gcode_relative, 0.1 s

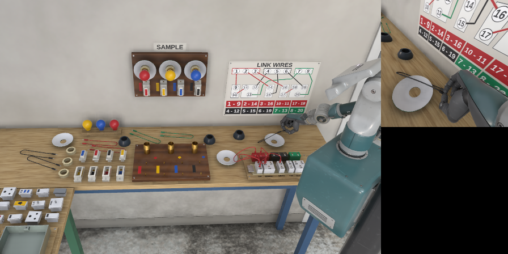R 494 -430 878, 15 26 -95, 98 -16 11, 0, tips 18 39 105, 19 53 107, 7 44 65, -10 41 58, -21 40 52. Base. Camera -174 768 1916, 59 -51 -63, -63 -77 3

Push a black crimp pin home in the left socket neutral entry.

G91 G1 X0.3 Y-0.1 Z-0.2
M100 (middle) 0.0 1.0 -0.1
M100 (ring) -0.9 0.7 -1.4
